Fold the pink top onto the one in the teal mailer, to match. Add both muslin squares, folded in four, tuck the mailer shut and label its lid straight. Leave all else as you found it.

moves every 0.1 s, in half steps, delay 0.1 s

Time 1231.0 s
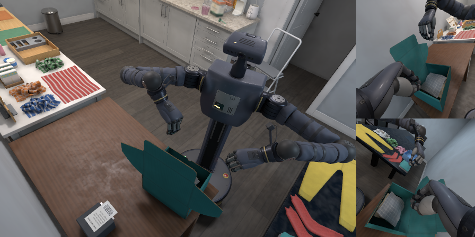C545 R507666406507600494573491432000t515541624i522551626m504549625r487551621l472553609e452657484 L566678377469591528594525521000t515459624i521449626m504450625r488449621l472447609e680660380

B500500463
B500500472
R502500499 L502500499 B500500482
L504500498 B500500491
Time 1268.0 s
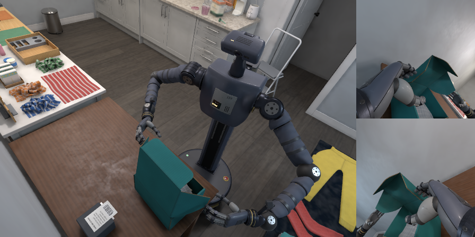C545 R484704421562509422425478437072t515504625i521591626m504591625r487591621l473591608e483708552 L556704341428508569569522569072t515496624i521410626m504408625r488408622l472408608e663697377

L503496492
Rl500501500
hold
R502500499500500500500 L500500500
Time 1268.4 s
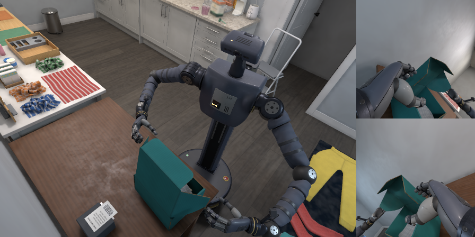C545 R482703422565508425428476435072t515504625i521591626m504591625r487591621l473591609e482707551 L557703339432508573572524565073t515497624i521410626m504409625r488408622l472408608e661697376

hold
hold
L498500501
hold
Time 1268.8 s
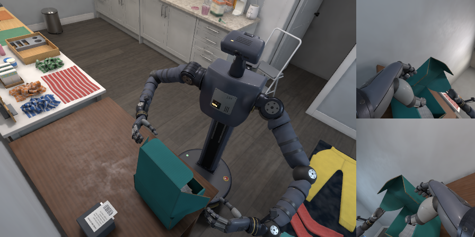C545 R482703422565508425428476435072t515504625i521591626m504591625r487591621l473591609e482707551 L557703339432508573572524565073t515497624i521410626m504409625r488408622l472408608e661697376

hold
R477488480500496500500 L480486483
R453476461502494499500 L461474468499502498500
R441470449504494498500 L451468460501502497500
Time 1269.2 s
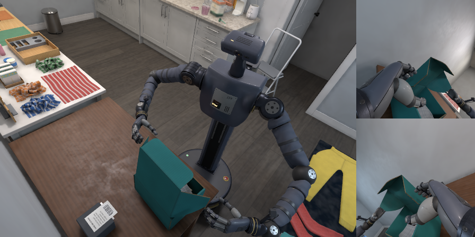C545 R479701419567508426429476433072t515504625i521591626m504591625r487591621l473591609e476705547 L554701337432508573572524565073t515497624i521410626m504409625r488408622l472408608e656696373

R443470450504492498500e440456447 L449470461500502496500
R454462449504490500500e441448445 L451462464500506496500
R466458450504490500500e446446442 L449458470500510496500
R485464445e460462444 L443468489501506497500
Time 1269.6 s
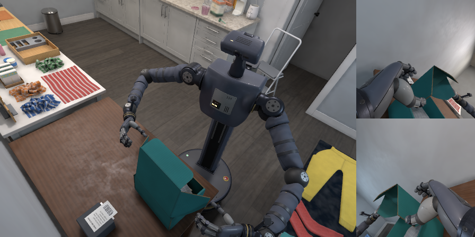C545 R468694408572510431434479428072t515504625i521591626m504591625r487591621l473591609e463694535 L543694329435510576575522562073t515497624i521410626m504409625r488408622l472408608e640692367

R505478439500498500500e472482445 L438480511
R523490448e483494453 L448490526
R531494460e489498465 L463496532500500500500
R535498467e493500468 L471500535
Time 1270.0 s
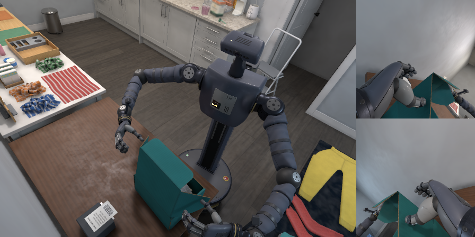C545 R470690396574510433436479426072t515504625i521591626m504591625r487591621l473591609e459692524 L531690331437510577577521561073t515497624i521410626m504409625r488408622l472408608e635691366

R535500467 L468500534
R529500472t500499499 L473500527
R519500479 L480500522
R517500485 L485500519
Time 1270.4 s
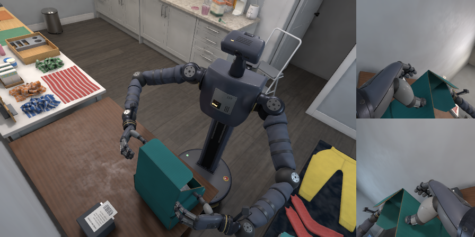C545 R476690390574510433436479426074t515502624i521591626m504591625r487591621l473591609e458693519 L525690338437510577577521560073t515498624i521410626m504409625r488408622l472408608e634692367

R518500487 L487500518t501499501
R518500487 L487500518
R515500486t500501500 L487500518
R511498490 L490500512t501499500
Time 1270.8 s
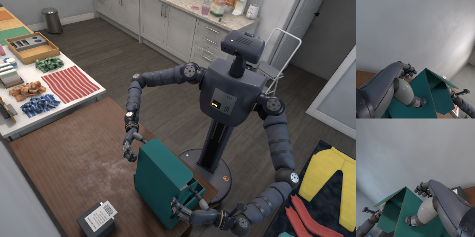C545 R480690387573510433436479426073t515502624i521591626m504591625r487591621l473591609e458694516 L522690342437510577577521560073t515498625i521410626m504409625r488408622l472408608e634693367

Lt501499500
hold
hold
R513504507499502503500 L508502512496498502500
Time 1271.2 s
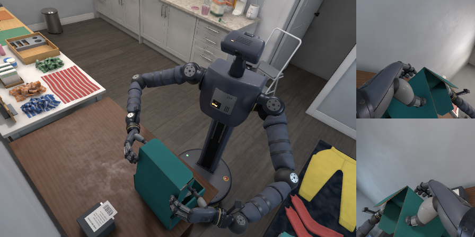C545 R481690386573510433436479426073t514503624i521591626m504591625r487591621l473591609e458694515 L522690343437510577577521560073t515497625i521410626m504409625r488408622l472408608e634693367

R523508515496502506500t501500501 L516504523494498505500
R528508520490500512500 L521508528490500512500
R526510520485500514500 L523510524488500515500t501500500
R523516520483500515500 L521514523486500516500t501500500
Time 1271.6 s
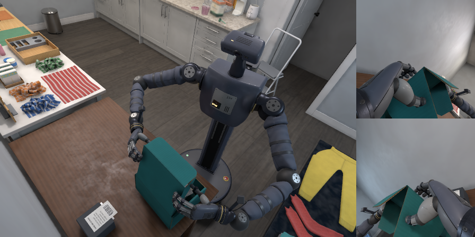C545 R486692390572511432437469428072t515504625i521591626m504591625r487591621l473591609e462701519 L526692347436511576575531559072t515496625i521410626m504409625r488408622l472408608e639697369

R522518520484500517500 L520516521484500517500t501500499
R521518519484500517500 L521518519484500517500
R521518519484500517500 L521518519484500517500
R521520519483500515500t499502500m500499500 L519520520484500517500t499501500
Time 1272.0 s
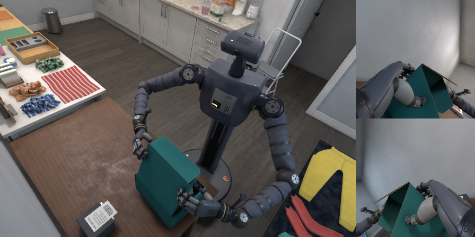C545 R490696394571512430442453433073t516503625i521591626m504591625r487591621l473591609e469712522 L530696352434512574570547554072t516496624i521409626m504409625r488408622l472408608e642704373

R519520515485500514500t500508500i500497500m500497500 L516520519486500516500
R511512508491500509500t500513500i500494500m500496500r500496500l500497501 L510512511491500509500t498502500i501500499
R504504503 L502504504497500504500i501501499
Ri500494500m500496500r500494500l500495500
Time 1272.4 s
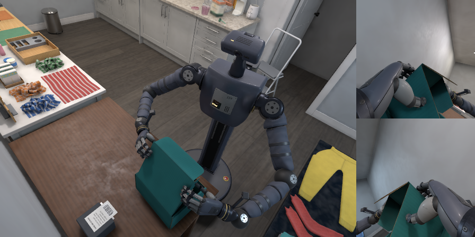C545 R492699396570512429446444437062t516512625i521589626m504588626r487588621l473588610e474717523 L532698354433512573566556551073t515497624i521409625m504409625r488408622l472408608e643707376

Rt500503500i500494500m500495500r500494500l500495500
Rt500501500r500494500l499496499 Li499500501
Rt500499500i500496500
Rt500499500i500498500r500499500 Lt499499501
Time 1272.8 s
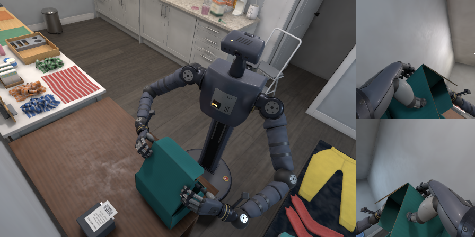C545 R492699396570512430446445437059t515512625i521587626m504585626r487583621l473581611e474717523 L532698354433512573566556551075t515499624i521409625m504409625r488408622l472408608e643707376

Rt500498500l500501499 Lt499498501
Ri500499500m500499500 L501500502
R507504505496500502500t500498500 L506504508498500501500t499497500
R513508513494500505500 L513508513496500504500
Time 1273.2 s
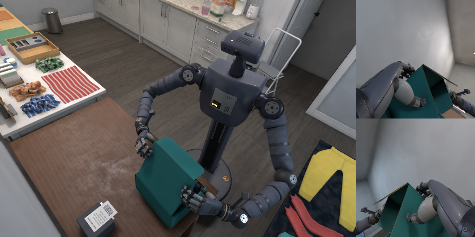C545 R492699396570512430446444437060t515511625i521587626m504585626r487583621l472582609e474717523 L533699354433512573566556551074t514498625i521409626m504409625r488408622l472408608e643707376

R517512516493500508500 L515512517493500508500t500498500
R519516515491500509500 L515516517492500511500
R515518512491502509500t500498500 L513518513490500512500t502499500
R513520512491500509500 L513520512489500510500
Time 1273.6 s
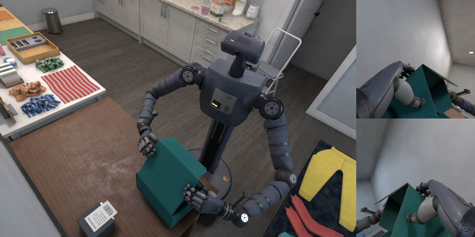C545 R496702400569512428450436441061t515510625i521587626m504585626r487583621l473582609e481723526 L536702357432512573561564547072t513497624i521409626m504409625r488408622l472408608e646711379

R513522512489500510500 L513520512491500509500
R511524512489500510500i499500500 L513520509492500511500t502499500
R507522514493500508500 L513520507491500509500t503499501
R505520511495500507500r500499500 L510518506493500508500
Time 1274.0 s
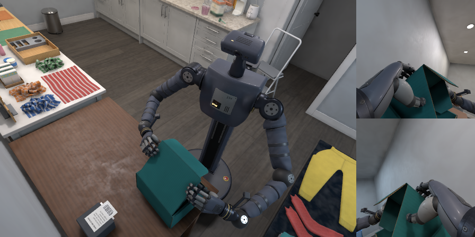C545 R498707403568512428455429446062t514509625i520587626m504585626r487584621l473582609e486727527 L539707359431512572557571542072t514497624i521409626m504409625r488408622l472408608e646714381

R504512507496500504500r500499500 L506510504t503500500
Ri501500500r500499500
Rr500499500
Rr500499500 L499500503
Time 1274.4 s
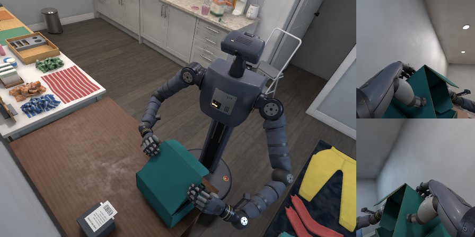C545 R499708403568512428457427447063t514509625i521587626m504586626r487584622l473582609e488728527 L540708360431512572555573541073t516497624i521409626m504409625r488408622l472408608e646715382

Lt501499500
R502502504501502497500t501498500i500502500m500501500r500502500l500502500 L503500505t501509500i500491500m500492500r499492500l500493497
R510500511503502496500t500490500i500509501m500509500r500507500l500508499 L507500510503502496500t501517498i500487499m500485500r499485500l500488495
R516500514504502496500t501482499i500516500m500517500r500517501l500518495 L512500514504504494500t501519497
R520498517505502493500t501482498i500515498m500518499r500519500l500519493 L513500516504504496500t500514495i500493498r500493499
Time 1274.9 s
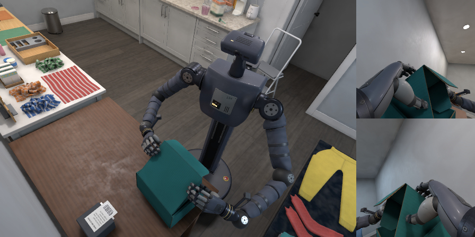C545 R500708405567512427455429446081t514499625i521597626m504595626r487593622l472591608e489728530 L541708361433513573558571541096t516512623i521397625m504396626r487395622l472397603e648715382

R519498515505502493500t501486497i500509498r500515499 L513500516506502495500t500508496
R518498513507500492500t501491497r500507499 L514498515507500492500t500502498e527500509
R518496513507500492500t501494498r500502500 L515496517507500492500t500499500
R521496514507500492500 L516494519507500492500t499497502
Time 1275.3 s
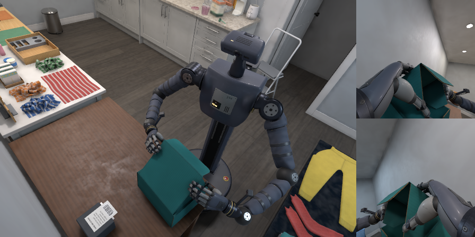C545 R504708408568512427450435443096t515484622i521607624m504606625r487608622l472604602e489726534 L544708365434513574561566544096t516519619i521393623m504394625r487393621l472396602e653714384

R522494516507500492500r500499500 L516494519507500492500t499494503i501501501
R522492516509500491500t499503501 L516494519507500492500t499494503
R521492514509500491500t499504501 L516494519509500491500i501502501
R519494515507500492500t500504501 L516492519509500491500
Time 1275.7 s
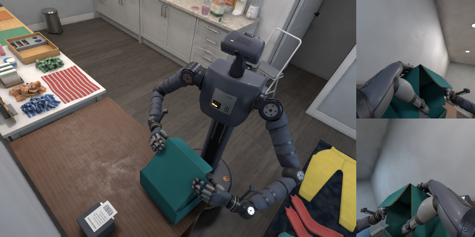C545 R508706411568512428446442439096t515486622i521606624m504606625r487607622l472604602e489724539 L548706369435513575565559548096t515513623i522393624m504394625r487393621l472396602e660712385

R518492513505500493500 L513492518507500492500
R517494507506500495500i500499500 L509494518506500495500i500502500
R515494504508500494500 L505496515506500495500
R513494503507500492500 L504496512505500493500
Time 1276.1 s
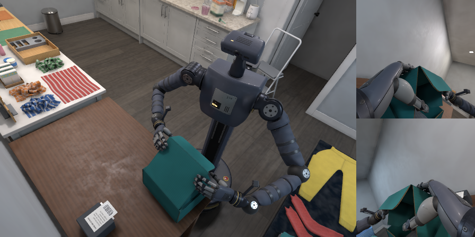C545 R512705413569512428443447437096t515488623i521605624m504606625r487608621l472604602e489723541 L550705372435512575568553550096t515512623i522396625m504394625r487393621l472396602e664709386

R510496502 L503496510504500494500i499498500
Rl499502499
R503500501502498499500 L500500504502502499500l500502501
Rr501498501
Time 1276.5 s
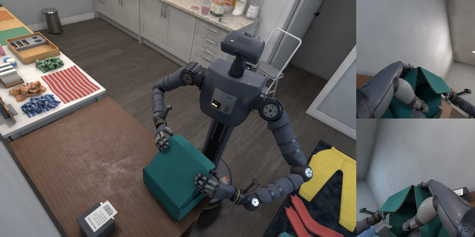C545 R513705414569512429442451435096t515488623i521605624m504606625r487608621l472606601e488721541 L550705373435512575570550552096t515512623i521394624m504394625r487393621l472394601e667708386

Ll500503502
Rl500499501
Ll500504502
Rr500497501l500498501 Ll499503502
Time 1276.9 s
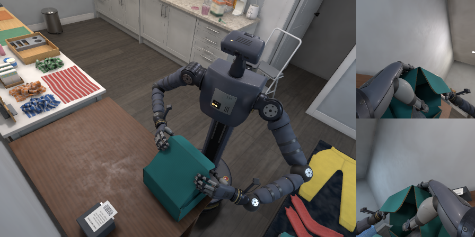C545 R513705414569512429442451435096t515488623i521605624m504606625r488608622l472606601e487721541 L550705373435512575570550552096t515512623i521394624m504394625r487393621l472395602e667708386

Rl500496502
hold
Rl501496502
Rr499499500l500497502
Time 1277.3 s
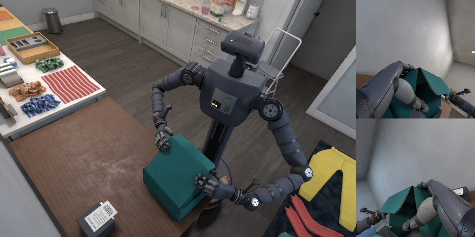C545 R513705414569512429442451435096t515488623i521605624m504606625r488606622l472604602e487721541 L550705373435512575570550552096t515512623i521394624m504394625r487393621l472396602e667708386

hold
Rl500497502
Rr500500499l501497501
Rl501498501 L501498502
R503504501498498501500r500501500 L500494500499500503500l500502501
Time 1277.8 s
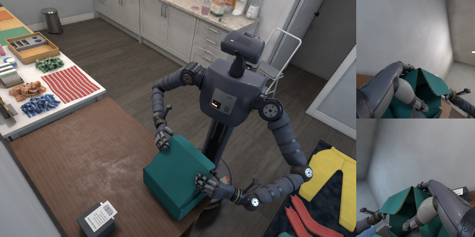C545 R513705414569512429442451435096t515488623i521605624m504606625r487605621l472603603e488721542 L550704374435512575570550552096t515512623i521394624m504394625r487393621l472396602e667707386

R505506502496496502500l500498501 L502490499
R505506502495496503500l500497501 L502486499499498503500
R505508502496496504500l500496501 L504486500497498504500l500499499
R504510503497498504500l500496502 L512492505l500498499
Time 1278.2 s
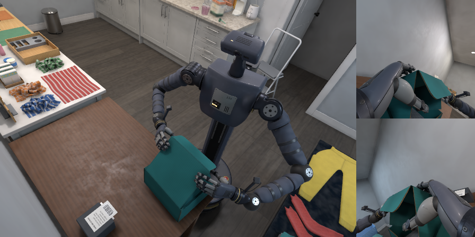C545 R514706414570512430445447436096t515488623i521605624m504606625r487607622l473603602e489722541 L551702374434512574568552552096t515512623i521394624m504394625r487393621l472398603e667707386

R504512503497500504500l499498501 L517498512499500503500
R505512502496500504500 L522500516
R505512502496498504500l499496502 L522498516498500501500
R504512503496500504500 L516498514
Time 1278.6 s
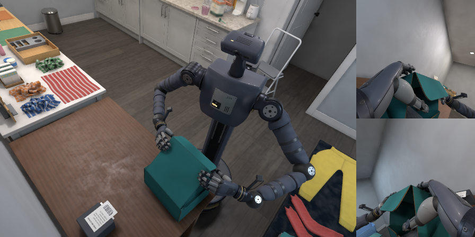C545 R515708415570512430447443437096t515488623i521605624m504606625r487607622l473603602e492724542 L555701376434512574567553551096t515512623i521394624m504394625r487393621l472396602e672706388

R504514503496500504500l499494503 L512502514
R504516503496500504500l499493504 L511502512
R505514502496498504500l498493504e520512499 L511502512502500499500
R505512502496498504500l498492504 L507502514
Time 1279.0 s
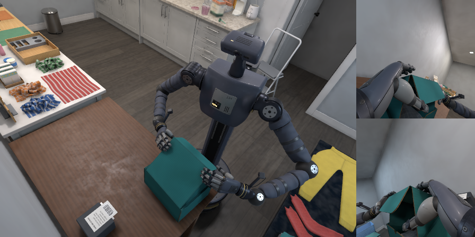C545 R515711416569512429449438440096t515488623i521605624m504606625r487607622l474600604e496727542 L557702380434512574567553552096t515512623i521394624m504394625r487393621l472396602e675705390

R504512500496500504500 L505504513
R503514501496500504500 L502504513
R503512501497498504500l498496501 L501502511
Rl498497501 L501502506
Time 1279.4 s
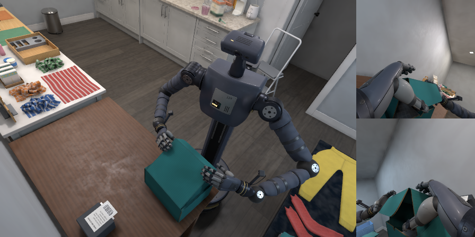C545 R516713416569512429452434442096t516488623i521605624m504606625r487607622l474596606e500729542 L558702382434512574567553552096t515512623i521394624m504394625r487393621l472396602e676705391

R502502499l498498501
Rl498498501
hold
Rl498498501
hold
R501502497500500500500
L502500499
Rl499498500
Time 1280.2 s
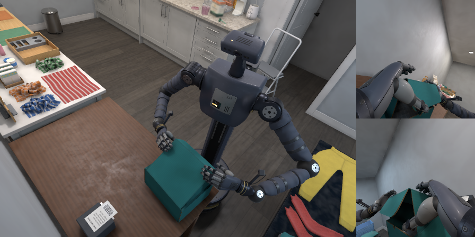C545 R516713416569512428452434443096t516488623i521605624m504606625r487607622l473597606e500729542 L558703383434512574567553552096t515512623i521394624m504394625r487393621l472396602e676705391

hold
Rl499499500 L500500500
R500500500
Rl499498501
Rl499497502
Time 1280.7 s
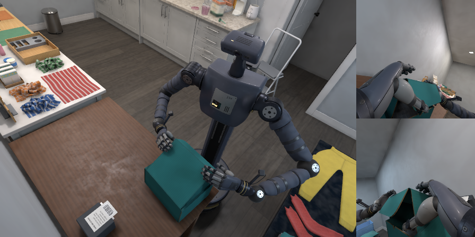C545 R516713416569512429452434442096t516488623i521605624m504606625r487607622l473597605e500729542 L558703383434512574567553552096t515512623i521394624m504394625r487393621l472396602e676705391

Rl499496502
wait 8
Rl500498500
hold
hold
hold
Rl499497502
Rl499496502
hold
Rl500496501
Rl500496501
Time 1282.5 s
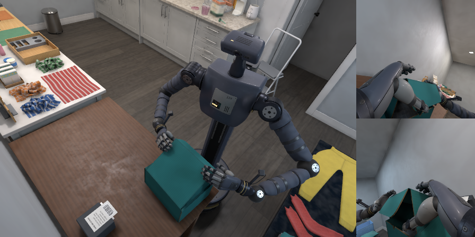C545 R516713416569512429452434442096t516488623i521605624m504606625r487607622l474595606e500729542 L558703383434512574567553552096t515512623i521394624m504394625r487393621l472396602e676705391

hold
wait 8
L501500497501498497500t500495501i500504501m500501500r500502500l500501501
Rl500496501 L501500493501494497500t500485501i500513501m500510499r500511500l500507504
L501500493503492496500t500484501i500515501m500512500r500513500l500508504
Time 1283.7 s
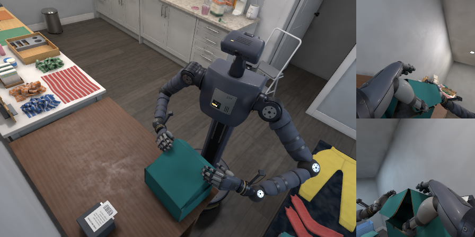C545 R516713416569512429452434442096t516488623i521605624m504606625r487607622l474595606e500729542 L558703382433512573567552553093t515506624i521400625m504397625r487397621l472398604e677704391

L499500494503494496500t500487500i500512500m500512500r500512500l501508504
L499500494502494495500t500495500i500504500m500511500l501509504
L501500493502492495500t500497500i500504500m500505500r500506500
L501500493503492496500t500498500i501500500m500501500r500505500l500504501
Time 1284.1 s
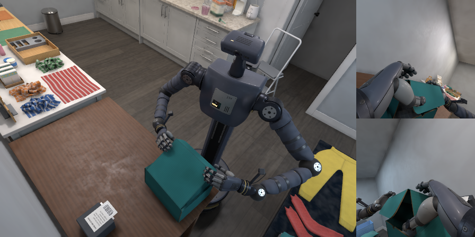C545 R516713416569512429452434442096t516488623i521605624m504606625r487607622l474594606e500729542 L558703380429513570566548558068t515494624i521411625m504412625r487409621l473409609e679703392

L499500494503494496500t500494500i500502500m500499500l500502501
L497500495504496494500t500499500i500501500m500502500
L496498493504498491500t500495500i500503500
L497496495504498489500t500503500i500501500
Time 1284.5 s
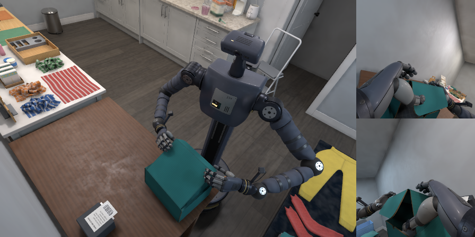C545 R516713416569512429452434442096t516488623i521605624m504606625r487607622l474594606e500729542 L557703379428514568566544561063t515491624i521413625m504412625r487413621l473411609e679702392

L497496495504498489500m500501500
L496496497504498491500t500503500
L496496496504498491500
L497496495504500491500
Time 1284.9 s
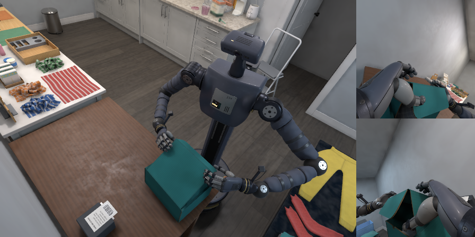C545 R516713416569512429452434442096t516488623i521605624m504606625r487607622l474594606e500729542 L556702378428518567568537563064t515493624i521414625m504413625r487413621l473411609e680696389

L497496495504500491500
L496496496504498489500
L496496497504498489500
hold
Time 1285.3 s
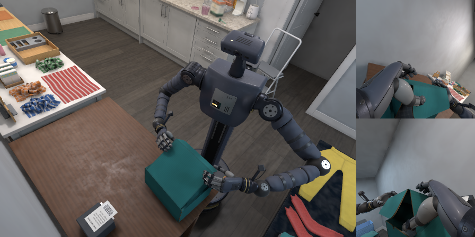C545 R516713416569512429452434442096t516488623i521605624m504606625r487607622l474594606e500729542 L556701377429521567570530565064t515493624i521414625m504413625r487413621l473411609e680693387

Rl499496502 L499500498
hold
hold
L500502500t500499500m500501500r500501500l500499500
Rl500497501 L503510501496500509500t500491500i500509500m500509500r500509500l500508500
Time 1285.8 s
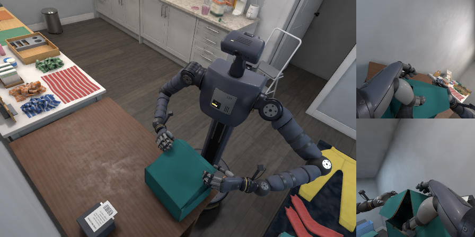C545 R516713416569512429452434442096t516488623i521605624m504606625r487607622l474593607e500729542 L555701377429522567570529565064t515492624i521414625m504413625r487413621l473411609e680692386

L505518502490502516500t500488500i500512500m500512500r500512500l500510500
Rl500498500 L505518502486502521500t500488500i500511500m500512500r500512500l499510499
R502500499l501499500 L502514499481500521500t500498500i500501500m500501500r500505500l499498500
L498512501480500522500t500492499i500503500m500501500r500504500l499501500
